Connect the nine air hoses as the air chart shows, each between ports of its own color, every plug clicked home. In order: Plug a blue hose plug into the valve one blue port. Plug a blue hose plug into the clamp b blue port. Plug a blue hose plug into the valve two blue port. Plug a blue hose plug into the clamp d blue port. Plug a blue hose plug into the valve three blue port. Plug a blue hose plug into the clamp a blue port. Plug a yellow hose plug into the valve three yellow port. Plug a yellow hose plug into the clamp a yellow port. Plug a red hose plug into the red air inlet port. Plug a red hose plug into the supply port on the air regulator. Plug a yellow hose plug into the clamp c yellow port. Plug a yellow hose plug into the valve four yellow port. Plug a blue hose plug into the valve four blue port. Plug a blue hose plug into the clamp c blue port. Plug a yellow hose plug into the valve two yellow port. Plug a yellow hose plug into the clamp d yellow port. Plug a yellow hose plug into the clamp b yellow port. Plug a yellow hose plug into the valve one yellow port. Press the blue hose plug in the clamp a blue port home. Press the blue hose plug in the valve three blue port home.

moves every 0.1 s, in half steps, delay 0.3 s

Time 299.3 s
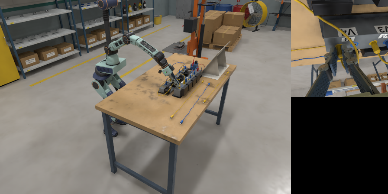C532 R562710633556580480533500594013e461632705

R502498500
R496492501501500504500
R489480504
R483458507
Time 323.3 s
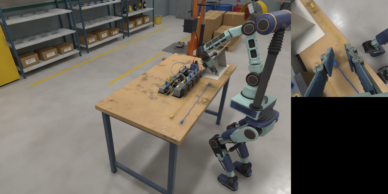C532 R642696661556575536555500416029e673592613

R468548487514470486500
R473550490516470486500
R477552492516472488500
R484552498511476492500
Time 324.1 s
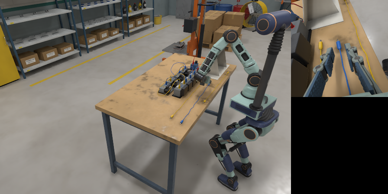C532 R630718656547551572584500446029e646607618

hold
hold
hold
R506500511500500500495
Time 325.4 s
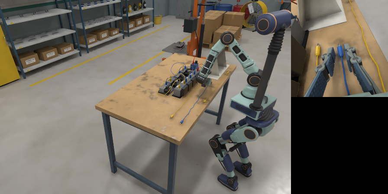C532 R637726668547550573584500446024e642612624

hold
hold
R502502500
R502504502500500502500
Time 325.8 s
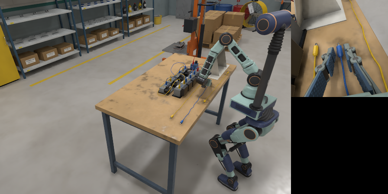C532 R637728669547550573584500446024e641614625

R503506507
R503506507e500506512
R503508507
R503508507
R501506506
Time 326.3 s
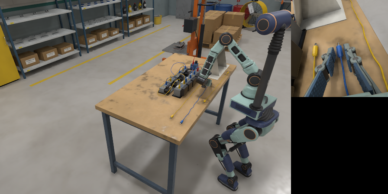C532 R638729670546550573584501446024e641614625

R500500500
hold
hold
hold
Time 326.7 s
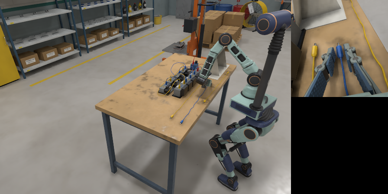C532 R638730670547550573584500446024e641615627

hold
hold
R500500500500500500476
hold
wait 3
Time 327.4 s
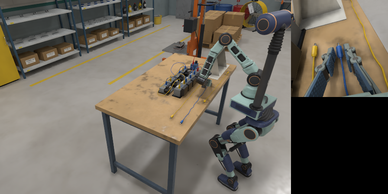C532 R638730670546550573584500446021e641614627

hold
hold
hold
Re496498489
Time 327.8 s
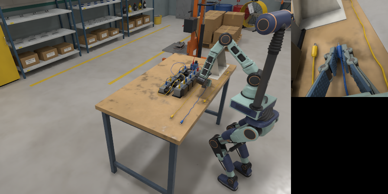C532 R638730670546550573584500446013e641614627

Re487494466
Re482492447
Re481492440
Re481496440
Re481498440
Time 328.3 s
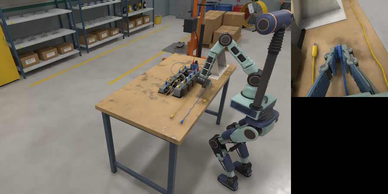C532 R638730670546550573584500446013e640614623

Re483500441
Re483504441
Re483506441
Re483510439
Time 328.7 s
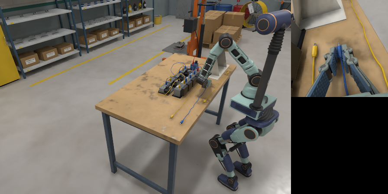C532 R638730670546551573584500446013e636612610

Re483512439
Re485516439
Re485518439
Re485522439
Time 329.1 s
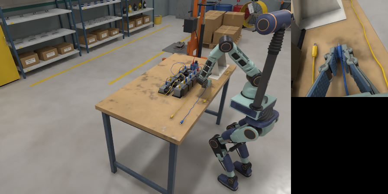C532 R638730670546551573584500446013e632614597

Re487524441
R500496498e492520448
R501484496496502501500e509492479
R499470492491508505500e532460513
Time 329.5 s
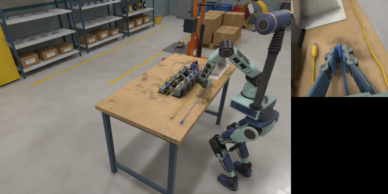C532 R638730670546551573584500446013e629617584

R499454482484516512500e559434535
R499444469479522515500
R498442461477524517500
R495446455479526519500
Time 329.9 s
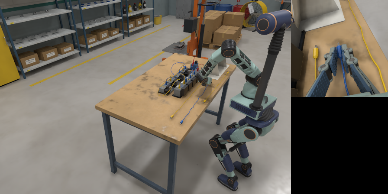C532 R638725668547556568582500443013e631616579

R493450450481526519500
R493452450481528517500
R493452452481528519500
R491454452483528522500
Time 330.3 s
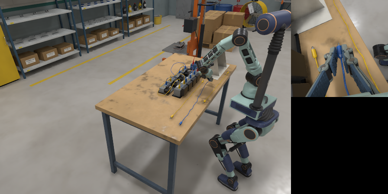C532 R637713659548573549570501429013e649600587

R487454451484528522500
R485456451487528520500
R483456451486530522500
R481456453488530524500
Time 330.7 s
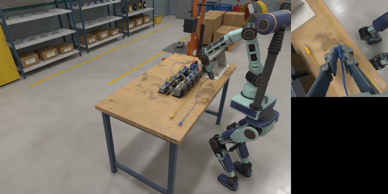C532 R635702648543586529554501416013e665592591

R476460456490528523500
R471460455490528523500
R464462458492528525500
R459464461494530525500
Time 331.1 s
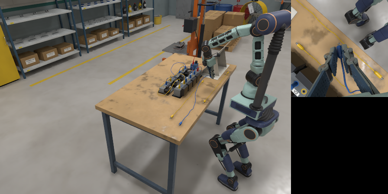C532 R631692638531594512535501406013e678588594

R451472466494528525500
R441480475496526526500
R435488486498528526500
R432496496500528526500
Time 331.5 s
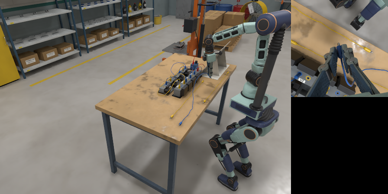C532 R622684629514599503513501401013e689587595

R430506505502528529500
R429512511504528529500
R431518518506526529500
R432524522508526528500
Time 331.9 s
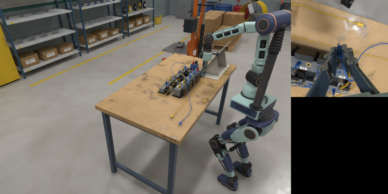C532 R608682626496600501492500400013e690587595

R431530526508526528500
R433536528510526530500
R435542530512524530500
R441546527512522526500
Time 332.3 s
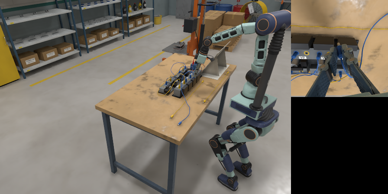C532 R593686630476597507471500404013e686587595

R454550523511516520500
R467548517508510515500
R482538511505506509500
R493524507
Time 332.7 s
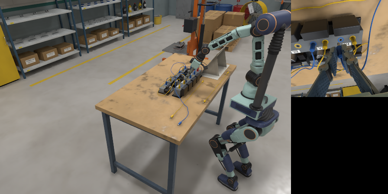C532 R579696636460590520455500411013e678588593

R500512502
hold
hold
hold
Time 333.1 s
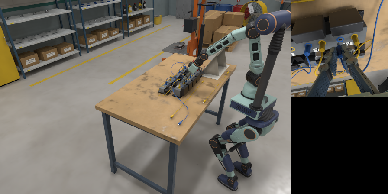C532 R575703638457587525451500413013e670590592

R500502500
R496504499
R492506497
R490506497
R492506497
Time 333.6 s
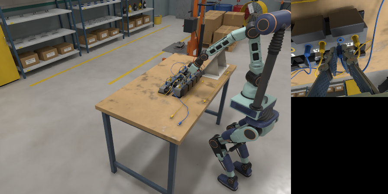C532 R575703638457587524451500413013e670590592

R496508497
R498508498
R500508500
R500510500
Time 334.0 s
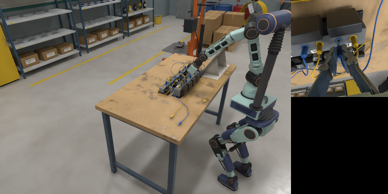C532 R573705638457587525451500413013e668591591

R500512500
R500512500
R500512500
R500512500
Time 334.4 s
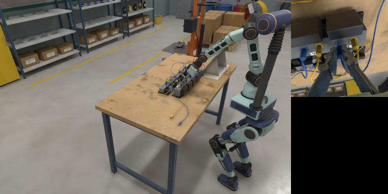C532 R573707637457587524451500413013e666592591

R500514500
R500516500
R500518500
R500520500
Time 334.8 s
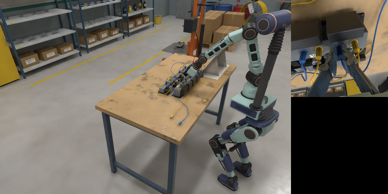C532 R573708637456587525451500413013e665592591

R500524500
R500522500
R500526500
R500532500
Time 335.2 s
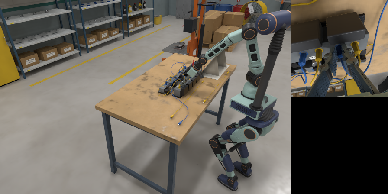C532 R573710637456586525451500413013e664592592

R498502502500500498500
R498502502499500496500
hold
hold
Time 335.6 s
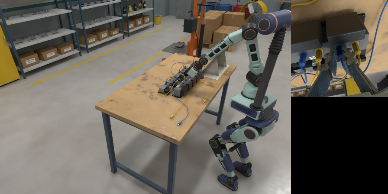C532 R573710637454585525451500413013e664592592

hold
hold
R500500500
hold
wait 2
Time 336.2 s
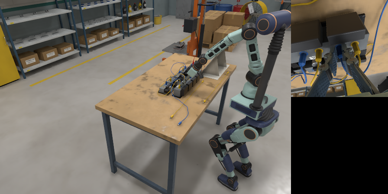C532 R573710637456586525451500413013e664592592

R500500500500500500516
hold
hold
hold
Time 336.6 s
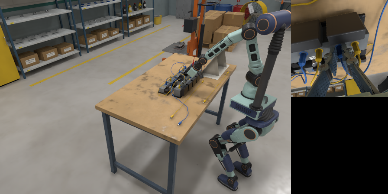C532 R573710637456586525451500413013e664592592

hold
R505490497498500498500
R511476492499502496500
R516464486496508489500
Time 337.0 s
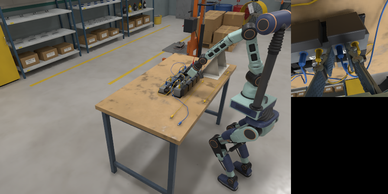C532 R573710637456586525451500413029e664592592

R517460480491514482500
R514466474487520480500
R513476468483524477500
R508488461481524477500
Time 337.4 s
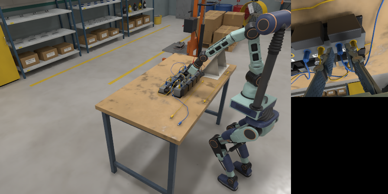C532 R576704635462589524448500415029e668591590

R505494454481524477500
R504500450481524477500
R504502450481524481500
R502504450478526483500
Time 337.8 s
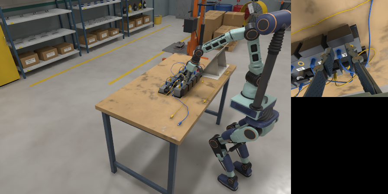C532 R578699627481597517434500425029e666592588

R500506449478526483500
R498508447478526484500
R496510445478526486500
R494510446477526488500
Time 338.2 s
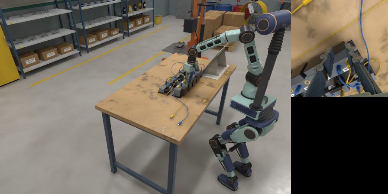C532 R579699616497600504421500439029e658595586

R490512446476526488500
R488512444476528488500
R486514443477528490500
R486514443477528494500
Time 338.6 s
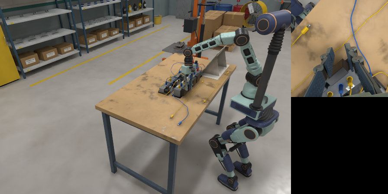C532 R578701604507599487410501456029e651599586

R486514445475528494500
R486514447474528496500e484512502
R484516447474528496500
R484516445476528498500
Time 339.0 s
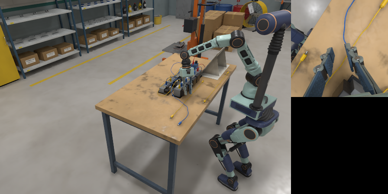C532 R575704591509594468403501476029e645603587

R484516449476528500500
R486516449473528502500
R485516451473528502500
R485516451475528504500
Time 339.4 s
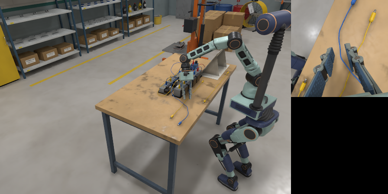C532 R571708579503586449400501497029e642605587

R487516453475526504500
R488518458475526506500
R488520458474526508500
R488522460474526508500
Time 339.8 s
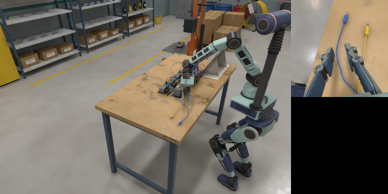C532 R568711568489574434402501518029e641606589

R488524462476524509500
R487528468480520509500e478518501
R490530472485516508500
R493528477491510505500
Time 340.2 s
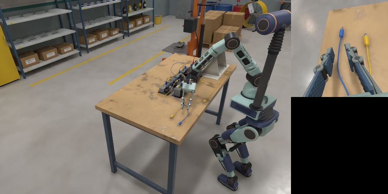C532 R565716559471559425407501537029e639607592

R496522487
R497510493
R498504498
hold
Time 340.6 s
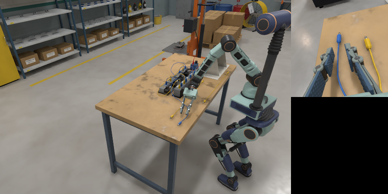C532 R563722554461551423411501546029e634612592

hold
R491500480500504502497
R482502461500506502507
R478506448500508500500
R476506446500508500500
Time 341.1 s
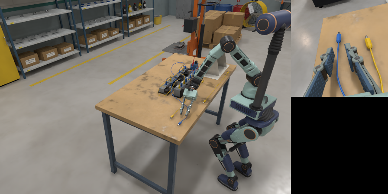C532 R563723553461551423411501546029e633613592

R479510452500508502500
R483518465
R489524478
R492522489
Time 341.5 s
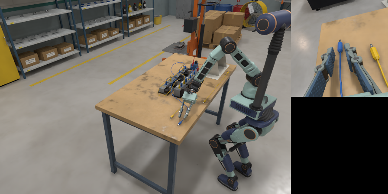C532 R558724543457550425413501550026e633613588

R495516493
R497510493e496508489
R501506496
hold
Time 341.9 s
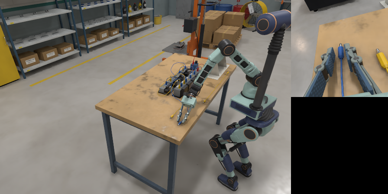C532 R555728537455550426414500552026e630617585

hold
R500504498500500498490
R500504498500500498490
R500504498500500500490
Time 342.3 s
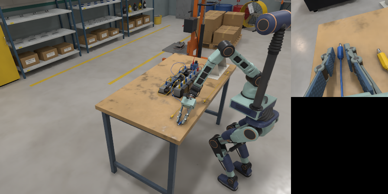C532 R555729537455549426415500552026e629618584

R502504498500500500482
hold
R502504500
hold
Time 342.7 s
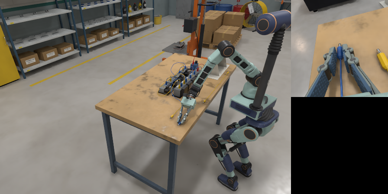C532 R555729537454549426415500552016e629618584

hold
hold
hold
R501488506505498497500
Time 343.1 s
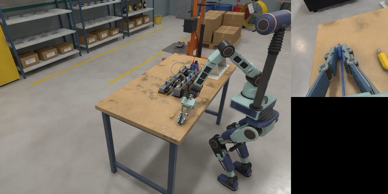C532 R555729537454549426415500552013e629618584

R498468516511494494500
R491442531518488491500
R484430550524484488500
R480426566528482488500
R479430574530482488500e524480491
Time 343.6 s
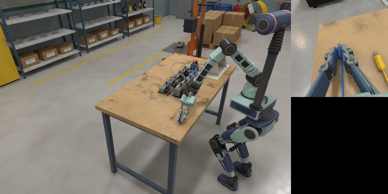C532 R555725539459554427413500549013e632615584

R478434578530482488500e512492488
R480436578530482490500e501498492
R479436582531482493500
R482440580531482493500
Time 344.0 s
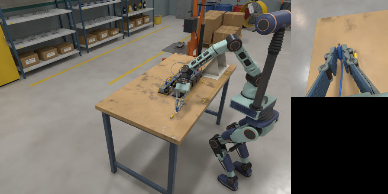C532 R550709553473572436407499537013e639608584

R484442580531482495500
R483442582533482497500
R485444585533482497500
R487448585531482497500
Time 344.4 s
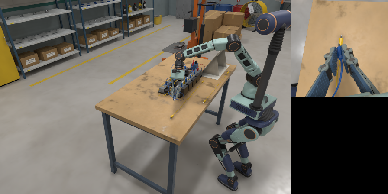C532 R546695571485587453403497524013e638608584

R490450590531480499500
R494452592531480499500
R496456594530480501500
R497460597530480501500
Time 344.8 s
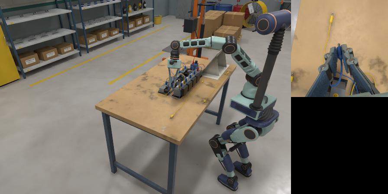C532 R543683590492596474401494509013e634612586

R503466600530480501500
R506472604530480501500
R510478603528480502500
R514486605528478502500e512488502
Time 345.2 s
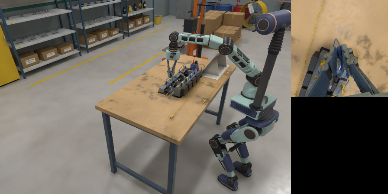C532 R543673611494600495401494492013e631615590

R518498604526476502500
R521508602526476504500
R525516601523476506500
R526526595521476505500
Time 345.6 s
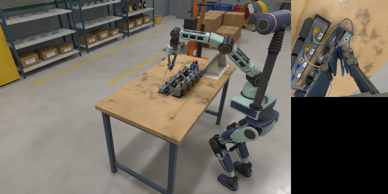C532 R545669634492599515403496474013e631614593

R528540591519474505500
R529552585517474505500
R530560580517474507500
R529568573515472508500
